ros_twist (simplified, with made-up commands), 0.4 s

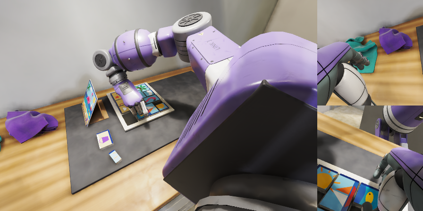R 407 -385 45, -15 -22 -96, -86 51 2, 31, tips 16 15 107, 16 78 108, 7 43 74, -10 40 66. L 484 -31 206, 0 0 -100, -100 0 0, 96, tips 15 12 123, 21 -106 124, 4 -106 125, -13 -107 122. Base. Head -61 40. Camera 158 -74 404, 38 -67 -64, -87 -49 0

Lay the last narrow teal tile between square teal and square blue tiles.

right_twist: {linear: {x: -0.001, y: 0.000, z: 0.046}, angular: {x: 0.00, y: 0.00, z: 0.00}}
right_gripper: {position: 0.031}
right_thumb: {thumb_x: 0.000, thumb_y: 0.000, thumb_z: 0.000}
right_index: {index_x: 0.000, index_y: 0.000, index_z: 0.000}
right_middle: {middle_x: 0.000, middle_y: 0.000, middle_z: 0.004}
right_ring: {ring_x: 0.000, ring_y: 0.000, ring_z: 0.000}
left_twist: {linear: {x: 0.000, y: 0.000, z: 0.000}, angular: {x: 0.00, y: 0.00, z: 0.00}}
left_gripper: {position: 0.096}
left_thumb: {thumb_x: 0.000, thumb_y: 0.000, thumb_z: 0.000}
left_index: {index_x: 0.000, index_y: 0.000, index_z: 0.000}
left_middle: {middle_x: 0.000, middle_y: 0.000, middle_z: 0.000}
left_ring: {ring_x: 0.000, ring_y: 0.000, ring_z: 0.000}
cmd_vel: {linear: {x: 0.000, y: 0.000}, angular: {z: 0.000}}
head: {pan: 0.00, tilt: 0.00}
